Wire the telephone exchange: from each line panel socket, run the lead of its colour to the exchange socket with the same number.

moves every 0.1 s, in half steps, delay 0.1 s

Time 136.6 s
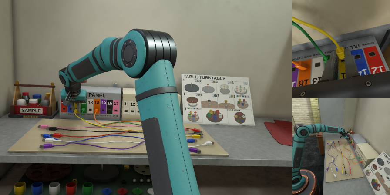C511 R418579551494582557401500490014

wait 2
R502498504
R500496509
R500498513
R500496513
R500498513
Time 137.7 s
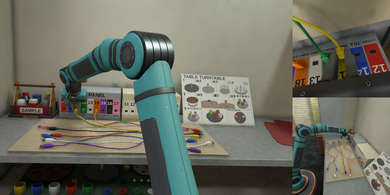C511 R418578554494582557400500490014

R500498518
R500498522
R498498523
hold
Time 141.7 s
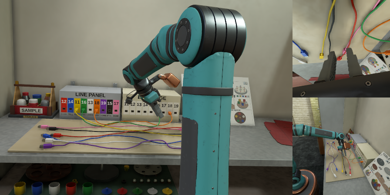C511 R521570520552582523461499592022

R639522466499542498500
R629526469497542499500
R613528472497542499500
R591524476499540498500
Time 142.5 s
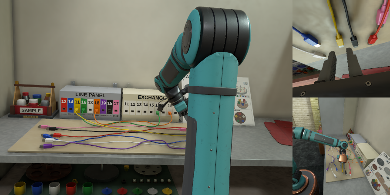C511 R558579510556582497505500600022

hold
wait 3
R497498499
R496498497
hold
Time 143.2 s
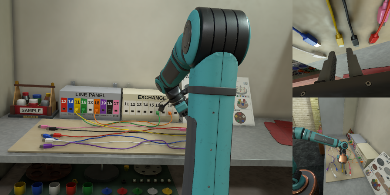C511 R558579510557582497506500600022

hold
hold
R506510499500502500500
R513524498
R513538500
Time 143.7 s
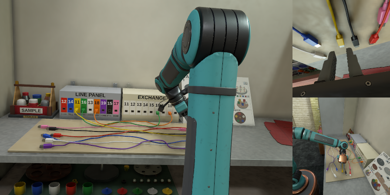C511 R558579510557582497506500600022

R509540500500502500500
R504536498
R502528499
R501516497502502499500
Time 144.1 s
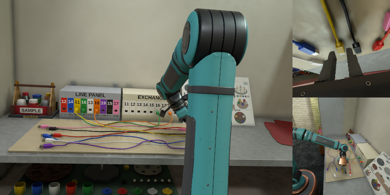C511 R560586510557582496507500600022

hold
hold
R499498498
hold
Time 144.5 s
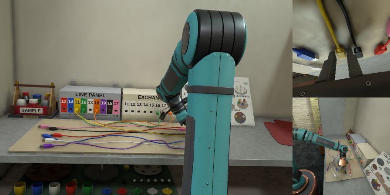C511 R560588510557582496508499600022

hold
R499498498500500500478
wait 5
R497492499500496500500
R494480501500490500500
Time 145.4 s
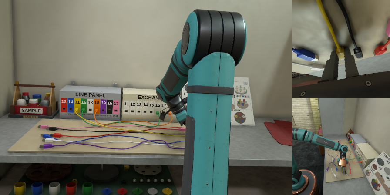C511 R560588510557582496508500600014

R481464507500478500500
R460452515500468500500
R439448525500458500500
R423452535502452499500
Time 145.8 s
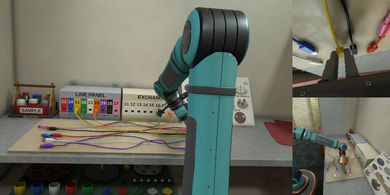C511 R557584511557582501498500600014

R414456539502450499500
R409464541502450499500
R407470542501450502500
R406476545501450502500
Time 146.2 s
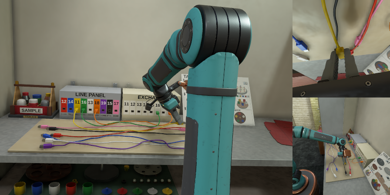C511 R542576519555582519466500594014

R406478545501448502500
R406480545501448502500
R406484545501448502500
R407486547501450502500
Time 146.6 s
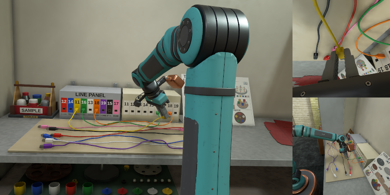C511 R526572527546582534440500580014

R408488549501450502500
R408490549501450502500
R408494549501450502500
R406496549503450501500
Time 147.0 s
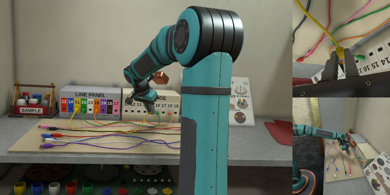C511 R510571536534582546419500559014

R407498551503450501500
R408502553501448502500
R411506556501448502500
R415514559501450502500
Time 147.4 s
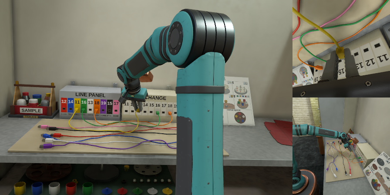C511 R494571545519582554405500532014

R427522555501450502500
R442528550501452502500
R463530542501456502500
R482528531501466502500
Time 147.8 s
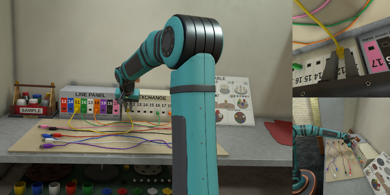C511 R482575554503582557400501504014

R494520520501478502500
R499510507501488502500
hold
hold
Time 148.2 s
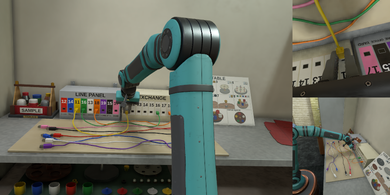C511 R481578558494582557400500491014

hold
R502498499
hold
R502498499
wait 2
R502498499
R501498502
R498498505
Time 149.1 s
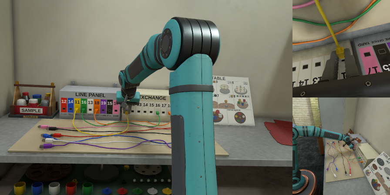C511 R481579558494582557400500490014

R498498510
R499498512
R500498513502500499500
R499498512
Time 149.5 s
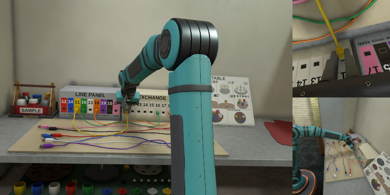C511 R480579560494582557400500490014

R500498513
R501498515
R499498516
R499498516
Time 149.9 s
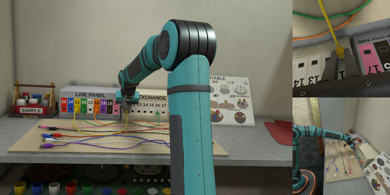C511 R480579562494582558400500490014

R500498518
R500498518
hold
hold
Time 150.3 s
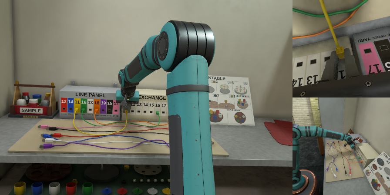C511 R480579563494582556401500490014

hold
R502500504
R502500495
hold
R502498495
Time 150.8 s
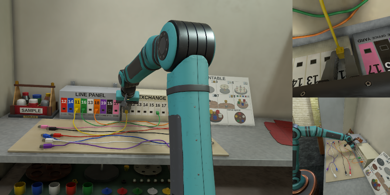C511 R480579563494581558401500490014

hold
hold
R503498496500500500510
R503498496500500500508
hold
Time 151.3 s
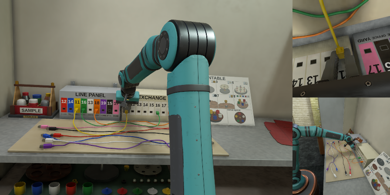C511 R480579563494581558401500490015

hold
R501494493500498500500
R501486488500490500500
R496476473500480500500
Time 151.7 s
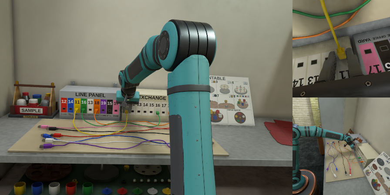C511 R480579562494581558401500489022

R490464456500468500500
R479460437500460500500
R462458421498454501500
R448462410498454501500
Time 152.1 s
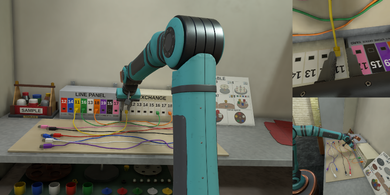C511 R478573554484581556404500471022

R436470404498452501500
R430476405500454500500
R426482407500452500500
R423490408500452500500
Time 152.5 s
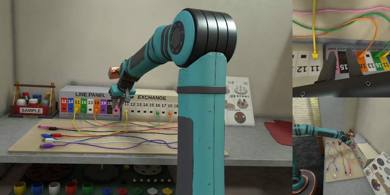C511 R467569539469582549416501446022

R423492408498452501500
R420498407498454501500
R419500410498454501500
R417504411498454501500
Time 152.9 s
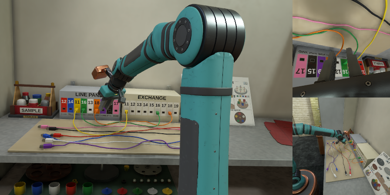C511 R455568526459582540431501428022

R418508413498452501500
R418512413498452501500
R418514413498452501500
R418518413498452501500
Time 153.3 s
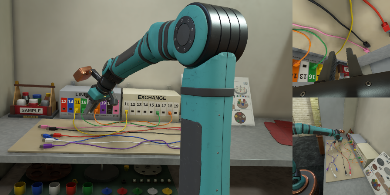C511 R441569511450582527453501412022

R418522413498452501500
R423528419498454501500
R429532426498454501500
R443532436498458501500
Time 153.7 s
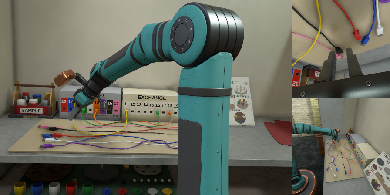C511 R426573496444582511483501402022

R459528451498466501500
R475520467498476501500
R488510484
hold
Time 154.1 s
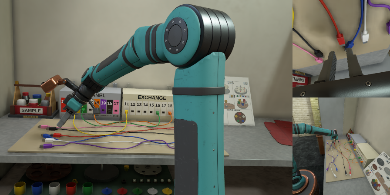C511 R419578489443582500501501400022

hold
hold
R497510499
R490526498
R490538498500498500500
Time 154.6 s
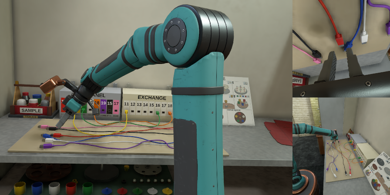C511 R418578488443582498503500400022

R492542497
R497534499
R499528498
R501516497
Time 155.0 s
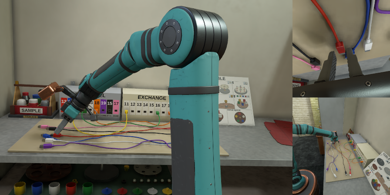C511 R416585488443582498504500400022

R502508499
R502500499
hold
hold
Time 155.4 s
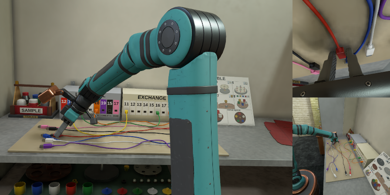C511 R416588488443582498504500400022

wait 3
R502496499
hold
hold
R504496498500500500478
hold
hold
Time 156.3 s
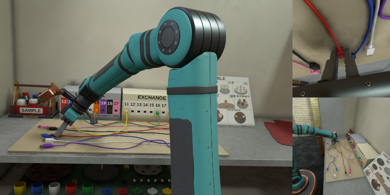C511 R416588488443582498504500400014

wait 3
R500490500500502500500
R499478503500510500500
R497462512500520500500
R493450528500532500500
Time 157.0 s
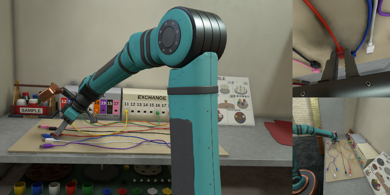C511 R416587488443582499502500400014

R489446543501540502500
R487448555501546502500
R486454562503548501500
R484462568503548501500
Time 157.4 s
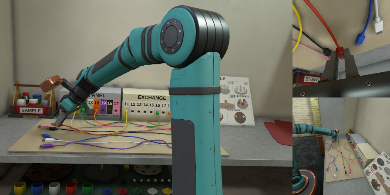C511 R414578496444582512478499403014

R483468570503548501500
R482474573501546502500
R482476573500546500500
R482480573502546499500
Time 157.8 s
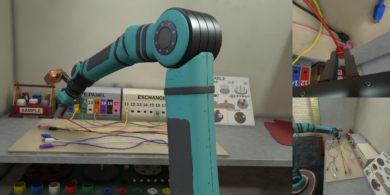C511 R411573508449582527452499413014

R482484573502548499500
R482486573503548501500
R483488575503548501500
R483492575503548501500
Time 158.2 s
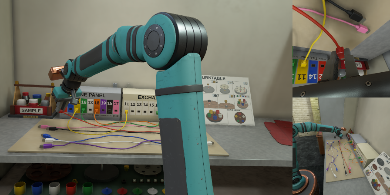C511 R408571519458582539432500427014

R483496575502548499500
R483500575500546500500
R483504575500546500500
R485510574503548501500
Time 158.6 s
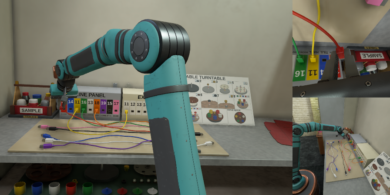C511 R405571534472582550413500451014

R485518571503548501500
R488528563503548501500
R491530551502542499500
R495528536502534499500
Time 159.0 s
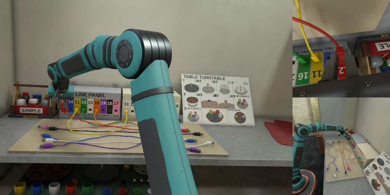C511 R402574545485582556403500474014

R499518521502522499500
R502510508
hold
hold
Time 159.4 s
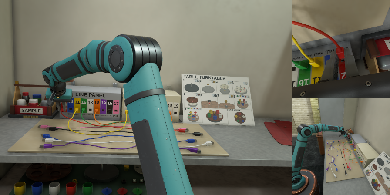C511 R402579550494581558401500490014

hold
R503496501
R503496505
R500496509
R499496512
R500496513
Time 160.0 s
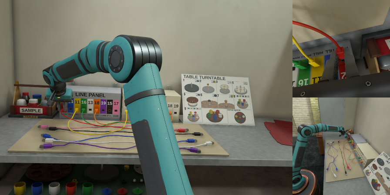C511 R402579550494581558401500490014

R502496513501502502500
R502498513
R500496513
R501496515500500500500
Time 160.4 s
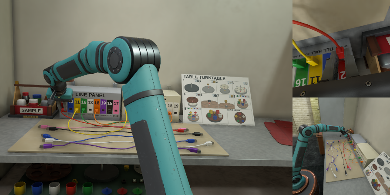C511 R401578553494581558400500490014

R499496516
R500496518
R501498520
R501498515
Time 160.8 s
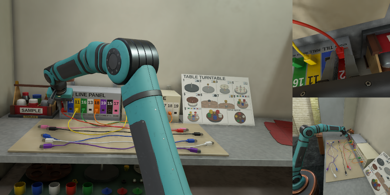C511 R401578555495582557400500491014

R501498515
hold
hold
R502498504
R502498495
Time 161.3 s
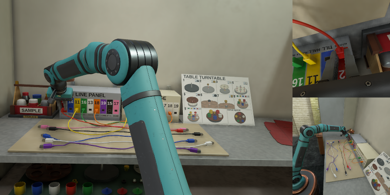C511 R401578555495582556400500491014

hold
R504498494
hold
hold
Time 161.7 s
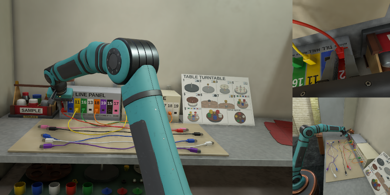C511 R401578555494581558400500490014

R504496498500500500500
hold
hold
hold
R502496499
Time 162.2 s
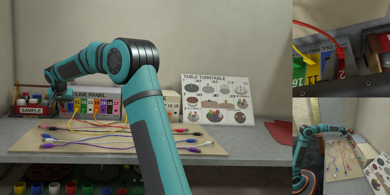C511 R401579555494581558401499490014

hold
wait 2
R501496497500500500510
R501496497500500500505
hold
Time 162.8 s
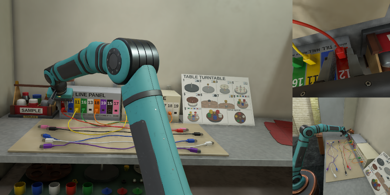C511 R401578555494581558400500490024

hold
hold
R505492493500504500500
R509486487500512500500
R519476475500520500500
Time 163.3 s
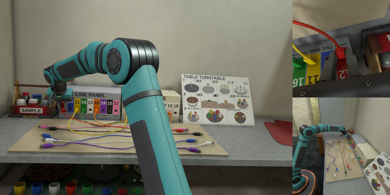C511 R401578554495581558400500491019

R535466467500528500500
R561462462500534500500
R587460460500538500500
R608464461500538500500
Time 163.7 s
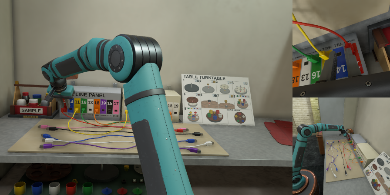C511 R407573549504581558400499508019

R624472463499538498500
R633478467499538498500
R638482469499538498500
R640486473499538498500
